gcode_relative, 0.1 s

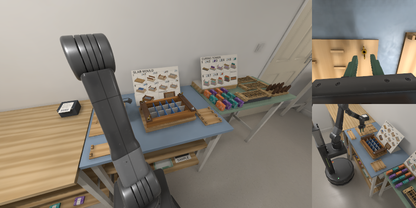R 509 72 917, 0 0 -100, -100 -10 0, 30. Base. Camera -85 -22 1490, 76 -20 -62, -26 -97 0

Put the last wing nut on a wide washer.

G91 G1 X-0.7 Y-0.4 Z-6.6
